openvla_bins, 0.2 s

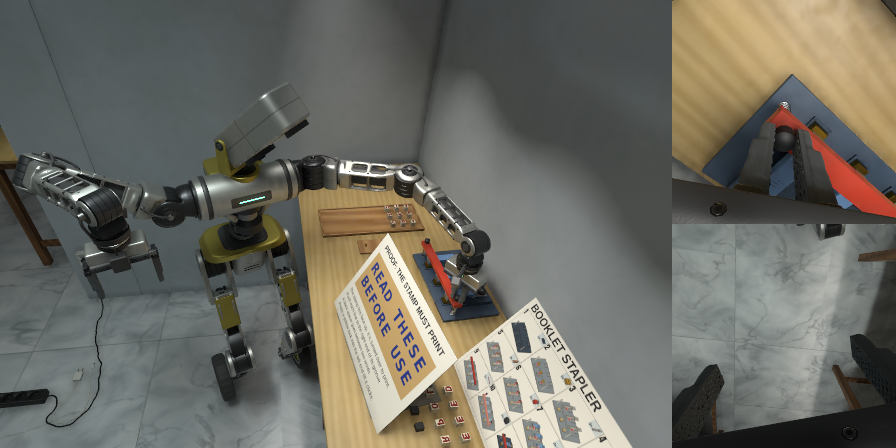R -449 131 901, -4 78 63, 89 -26 38, 110. L 361 214 1216, -3 78 63, -64 -50 58, 17. Base. Camera 1009, 4 -78 -63

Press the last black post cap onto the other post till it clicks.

128 128 128 128 128 128 255 128 128 128 128 128 127 74 128 128 128
